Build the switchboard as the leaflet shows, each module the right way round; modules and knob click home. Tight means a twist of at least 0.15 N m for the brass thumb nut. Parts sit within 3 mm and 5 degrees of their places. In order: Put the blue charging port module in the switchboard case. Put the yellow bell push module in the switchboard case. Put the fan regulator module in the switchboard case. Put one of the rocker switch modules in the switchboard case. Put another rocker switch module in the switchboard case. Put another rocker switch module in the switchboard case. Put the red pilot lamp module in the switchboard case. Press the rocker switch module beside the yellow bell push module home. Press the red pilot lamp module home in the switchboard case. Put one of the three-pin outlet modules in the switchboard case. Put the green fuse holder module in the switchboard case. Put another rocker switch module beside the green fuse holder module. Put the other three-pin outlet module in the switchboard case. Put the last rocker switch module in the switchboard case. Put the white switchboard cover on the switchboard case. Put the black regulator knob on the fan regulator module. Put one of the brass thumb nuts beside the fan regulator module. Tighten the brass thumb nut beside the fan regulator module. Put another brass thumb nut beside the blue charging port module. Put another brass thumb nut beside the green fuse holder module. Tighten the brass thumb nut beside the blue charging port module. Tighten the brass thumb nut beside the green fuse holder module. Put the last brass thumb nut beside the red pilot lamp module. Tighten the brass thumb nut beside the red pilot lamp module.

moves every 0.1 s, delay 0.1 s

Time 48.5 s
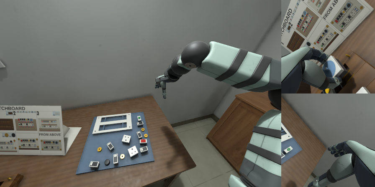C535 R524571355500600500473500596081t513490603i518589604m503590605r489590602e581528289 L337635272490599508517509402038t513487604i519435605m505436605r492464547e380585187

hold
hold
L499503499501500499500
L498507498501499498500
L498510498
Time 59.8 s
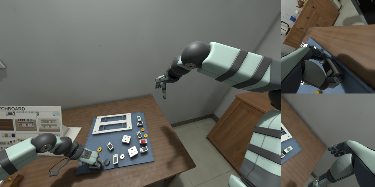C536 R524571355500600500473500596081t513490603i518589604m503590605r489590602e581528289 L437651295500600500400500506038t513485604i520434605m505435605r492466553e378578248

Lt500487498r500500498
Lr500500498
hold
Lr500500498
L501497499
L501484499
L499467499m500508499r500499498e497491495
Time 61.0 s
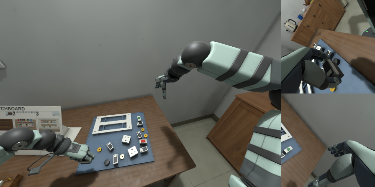C536 R524571355500600500473500596081t513490603i518589604m503590605r489590602e581528289 L426629293501600502401501489037t513485604i520435605m505436605r492465547e373573229

L439498484502471499500
L440500484503471499500
L440500485503471500500
L440500485503471500500
L441499486503471501500
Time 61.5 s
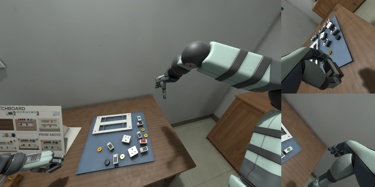C536 R524571355500600500473500596081t513490603i518589604m503590605r489590602e581528289 L394628285500600508420505440037t513485604i520435605m505436605r492464547e374580202

L441499485503471501500
L440499485503471501500
L441499485502471501500e508502480
L441499485502471502500e506502485
L441499485502471502500e505502489
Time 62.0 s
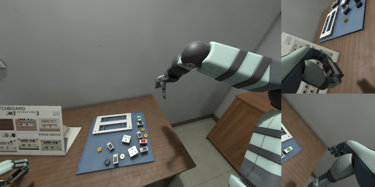C535 R524571355500600500473500596081t513490603i518589604m503590605r489590602e581528289 L362628278494599511462508408037t513485604i520435605m505436605r492464547e378583190

L442499486503471502500
L442501486502471503500
L445504487502472503500
L461513491501480502500
L477521494501488502500
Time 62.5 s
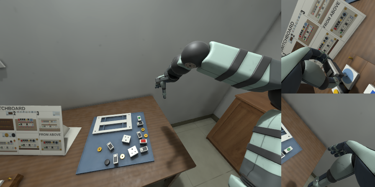C535 R524571355500600500473500596081t513490603i518589604m503590605r489590602e581528289 L332630271485598510511511401037t513485604i520435605m505436605r492464547e379584188

L491515498500495502500
hold
L502499500
hold
hold
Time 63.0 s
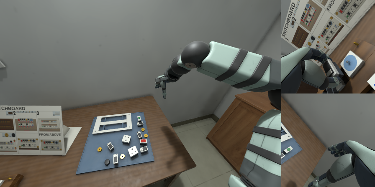C535 R524571355500600500473500596081t513490603i518589604m503590605r489590602e581528289 L328635270483598509518512402037t513485604i520435605m505436605r492464547e379585188

hold
L502499499
hold
hold
L502498500
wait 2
L499502499
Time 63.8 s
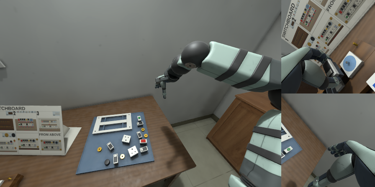C535 R524571355500600500473500596081t513490603i518589604m503590605r489590602e581528289 L328635270483598509518511402037t513485604i520435605m505436605r492464547e380585188

L497506499501500501500
L498509499
L499509499
L500509499
L501507500
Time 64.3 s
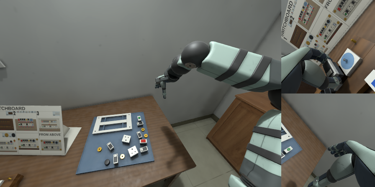C535 R524571355500600500473500596081t513490603i518589604m503590605r489590602e581528289 L327639270482598509517512402037t513485604i520435605m505436605r492464547e380585188

L501504500
hold
L502500499500499499500
L503500500501499497500
L501500499501500494500
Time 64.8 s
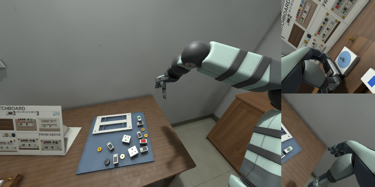C535 R524571355500600500473500596081t513490603i518589604m503590605r489590602e581528289 L327641270483598509518512402037t513485604i520435605m505436605r492464547e379585188

L499500498502500491500
L499500497502500492500
L499500496501500494500
L500501497
L501502499498500499500
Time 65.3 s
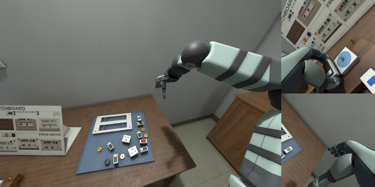C536 R524571355500600500473500596081t513490603i518589604m503590605r489590602e582528289 L327642269496599512520512403037t512485604i520435605m505435605r492464547e378585191

L501503501494500499500
L500503502491500498500
L500503502492500498500
L501503501495500499500
hold
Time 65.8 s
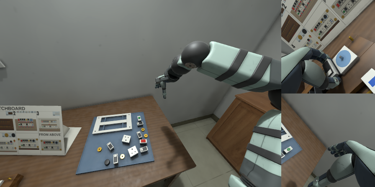C536 R524571355500600500473500596081t513490603i518589604m503590605r489590602e581528289 L326644270498600502520502402037t512485604i520435605m505436605r492464547e376582197

hold
hold
L501500499
L501498499t501490499i500504500m500506499
Lt500497500i500502500m500502500
L501498499501500500500t500501500i500499500m500499500
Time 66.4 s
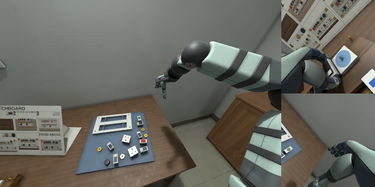C536 R524571355500600500473500596081t513490603i518589604m503590605r489590602e581528289 L326643270499600500520500402038t512486604i520435605m505436605r492464547e376582198

hold
Li500499500m500499500
Lt500501500i500499500m500499500
Lt500503500i500497500m500497500
Lt500507500i500493500m500493500r500501502
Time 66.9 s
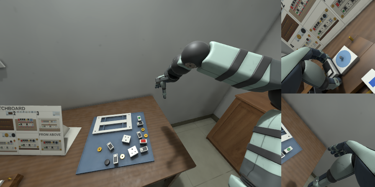C535 R524571355500600500473500596081t513490603i518589604m503590605r489590602e582528289 L326643270499600501520501402042t512488604i520433605m505433606r492464547e376582197

Li500494500r500501504
Li500497500r500501504
Lt501502500m500499500r500501505
Lr500501504
Lr500501504
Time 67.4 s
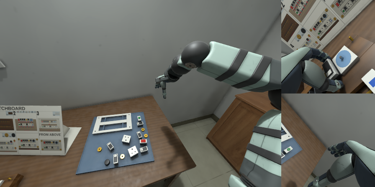C535 R524571355500600500473500596081t513490603i518589604m503590605r489590602e582528289 L326643270499600501520501402054t512494604i520427605m506427606r492466552e376582197

L501497499
L502494499
L502485499
L501478499
L501480497498500499500
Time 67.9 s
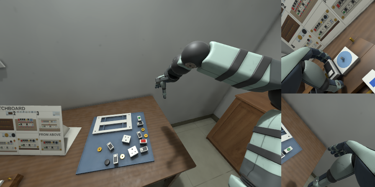C535 R524571355500600500473500596081t513490603i518589604m503590605r489590602e582528289 L327640270499600501520501402054t513494604i520427605m506427606r492466555e376582197

L502487493496499498500
L504493484494499498500
L506497477492500498500
L505507482493500498500
L502516493497500499500
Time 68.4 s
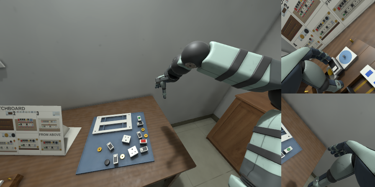C535 R524571355500600500473500596081t513490603i518589604m503590605r489590602e582528289 L328635263502600492521491403054t513494604i520427605m506427606r492466555e376581197

L501518499
L501517499
L501516497m500497500
L500515497i500497501m500496501
hold
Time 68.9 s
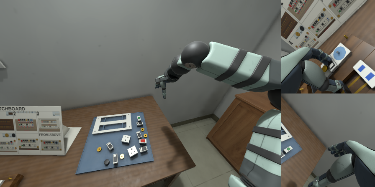C535 R523571355500600501473499596081t513490603i518589604m503590605r489590602e580528290 L327640263501600493521492402053t513494604i519428605m505429604r492466555e375582197

L500510497i501498501m500496502
hold
Li501497500
L501508497i501496500m500495501
L503496498497502499500m500494501
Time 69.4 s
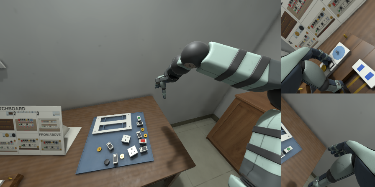C535 R523571356500600500473499596081t513490603i518589604m503590605r489590602e580528290 L327640263502600493521493402053t513494604i519428605m505429605r492466555e375582197

L509483501497505499500i501496500
L526477512499516500500i500499500
L546479519500526500500i500501500m500502500
L557488523501532500500i500502500
L559495525501534500500m500503499
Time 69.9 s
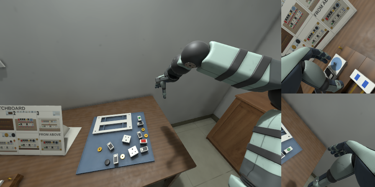C535 R524571355500600500473500596081t513490603i518589604m503590605r489590602e582528289 L341633268500600491494491401057t513494604i520425605m505424606r492466555e376581198

L557499525501534500500
L557500525501534499500
L558500525502534498500
L558499525502534498500
L558498525501535499500
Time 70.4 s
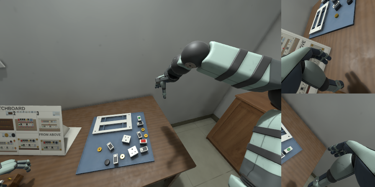C536 R524571355500600500473500596081t513490603i518589604m503590605r489590602e582528289 L371633281496600495437494423055t513494604i520426605m505427605r492466555e373578208

L558499525501534499500
L559499526501534499500
L557500525501533498500
L558499525501534498500
L557499524500534499500e517480561
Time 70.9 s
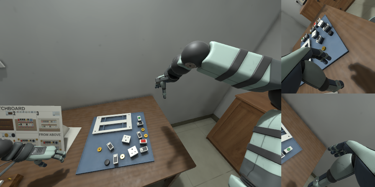C536 R524571355500600500473500596081t513490603i518589604m503590605r489590602e581528289 L400633295496600499403496474055t513494604i520426605m505427605r492466555e374571233

L557499525500534499500e524479564
L557499525500534499500e534476565
L558499525500534498500
L558498525500534498500e555477563
L557500525500533499500e567475558
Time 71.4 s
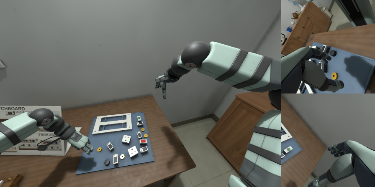C536 R524571355500600500473500596081t513490603i518589604m503590605r489590602e581528289 L430633309499600500407499536055t513494604i520426605m505427605r492466555e393560266

L554503523500531499500e574476549
L541511517500524499500e561489535
L525517510500516500500e541500522
L510513503
L502505500
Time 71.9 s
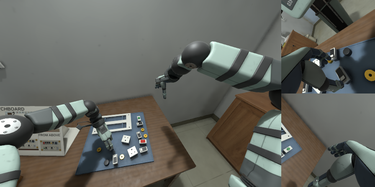C536 R524571355500600500473500596081t513490603i518589604m503590605r489590602e581528288 L450638318500600499430500572055t513494604i520426605m505427605r492466555e418554282

L499500499501500499500
hold
L500499498500500500500
L501502498
L501512499
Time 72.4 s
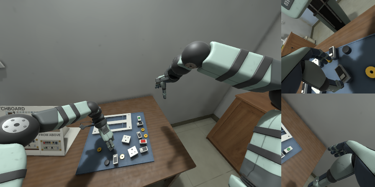C536 R524571355500600500473500596081t513490603i518589604m503590605r489590602e581528289 L451638318500600499430501572055t513494604i520426605m505427605r492466555e418554282

L501523500501499500500e503510505
L500528499e505513506
L500526499e506512506
L500515499e504509504
hold
